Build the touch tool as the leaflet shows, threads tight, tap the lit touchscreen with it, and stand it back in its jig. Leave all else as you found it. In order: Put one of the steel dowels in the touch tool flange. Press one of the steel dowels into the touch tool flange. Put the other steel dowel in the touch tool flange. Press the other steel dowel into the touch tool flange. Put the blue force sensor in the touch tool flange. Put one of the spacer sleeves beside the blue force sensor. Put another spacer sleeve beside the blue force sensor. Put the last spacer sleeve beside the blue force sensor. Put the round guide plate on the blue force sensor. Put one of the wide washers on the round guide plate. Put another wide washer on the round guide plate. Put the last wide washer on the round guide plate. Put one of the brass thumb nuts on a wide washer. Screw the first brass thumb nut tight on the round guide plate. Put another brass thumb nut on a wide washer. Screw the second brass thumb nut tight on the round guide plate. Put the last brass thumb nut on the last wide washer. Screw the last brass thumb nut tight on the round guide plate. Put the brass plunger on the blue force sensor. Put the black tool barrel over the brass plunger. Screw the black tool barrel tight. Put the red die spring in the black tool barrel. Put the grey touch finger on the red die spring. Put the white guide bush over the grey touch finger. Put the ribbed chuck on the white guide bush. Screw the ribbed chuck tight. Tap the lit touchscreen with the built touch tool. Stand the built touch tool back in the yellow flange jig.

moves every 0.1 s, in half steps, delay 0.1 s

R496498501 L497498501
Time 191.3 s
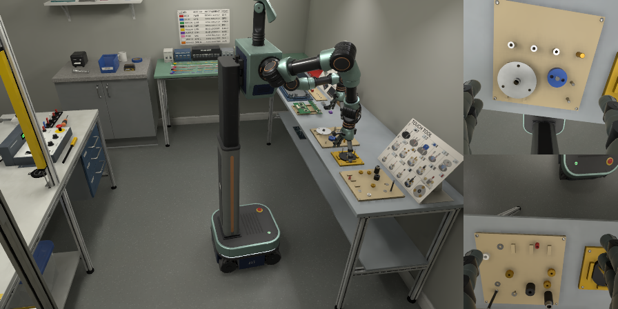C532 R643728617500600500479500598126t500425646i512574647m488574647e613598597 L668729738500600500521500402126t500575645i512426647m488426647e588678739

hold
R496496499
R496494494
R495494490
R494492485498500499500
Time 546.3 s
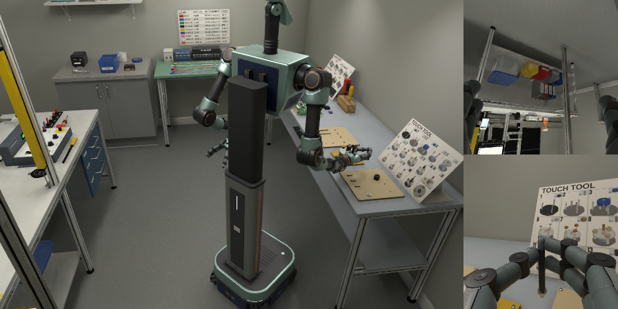C532 R681737644586492551551500414003t500491645i512511646m488510646e582699569 L475768662441565452563500422126t500575645i512426647m488426647e463686643

R455476611501480496500
R461484594501482496500
R473492567501486496500i500490496m500490496
R479500548501490498500
R488504528
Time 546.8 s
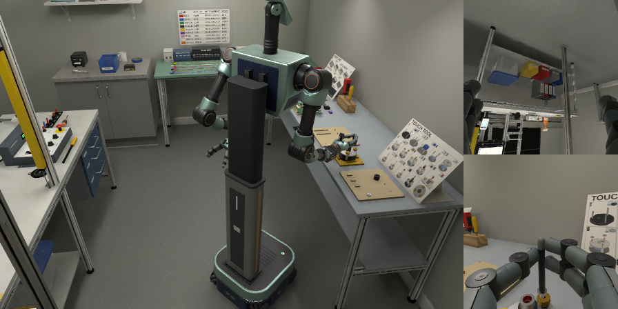C532 R671733668578488562562499422003t500491645i512511646m488510646e578700581 L474768662441565452563499422126t500575645i512426647m488426647e463686643

R493510514
R499506504502498501500
hold
hold
hold
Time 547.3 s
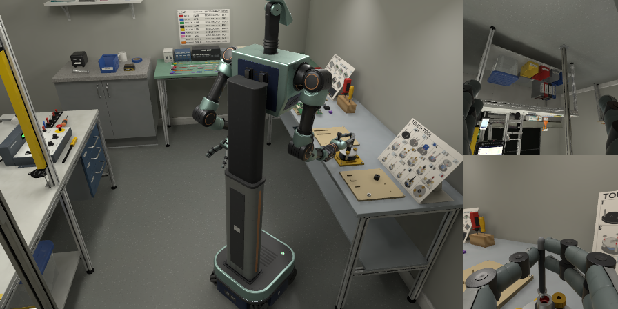C532 R669734671577488563564500423003t500491645i512511646m488510646e579701583 L475768662441565452563500422126t500575645i512426647m488426647e463686643

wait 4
R501502498496500499500
R503506499495502496500
R503508499
R502506501498500499500
R500506500
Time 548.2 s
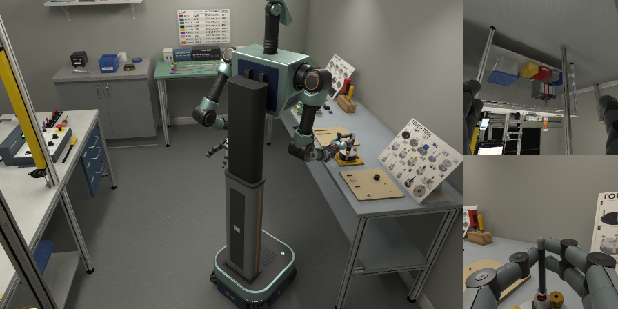C532 R670735671577488563563497422003t500491645i512511646m488510646e579701584 L475768662441565452563500422126t500575645i512426647m488426647e463686643

R500504500
R500506500
R500504500
R501502498
hold
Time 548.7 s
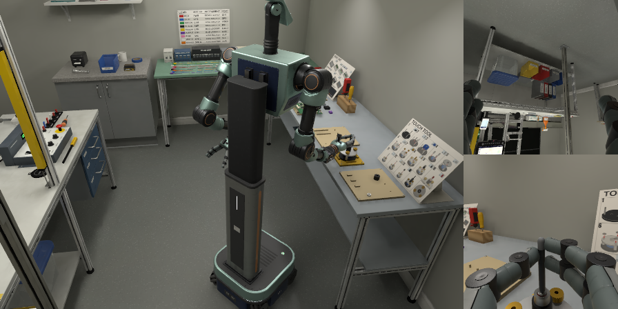C532 R670737671577489563563497423003t500491645i512511646m488510646e580701584 L475768662441565452563500422126t500575645i512426647m488426647e463686643

hold
hold
R499500502
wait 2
R500500500
hold
R500502500
